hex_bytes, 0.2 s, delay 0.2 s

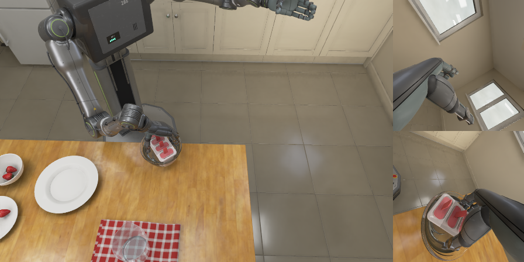R -160 1030 635, -1 97 -26, 83 15 53, 96, tips 18 -1 148, 25 112 149, 5 113 149, -15 114 145, -33 113 127. L 389 616 1003, 2 -17 -99, -100 7 -3, 114, tips 18 13 147, 25 -124 148, 5 -124 149, -15 -125 145, -33 -123 122. Camera 1138, 0 82 57, 100 0 0

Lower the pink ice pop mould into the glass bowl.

7E97FD68D77D7D382227B800800800800800800800800800800800800800800800800800800800800800000800800800800800800800800800800800800800800800
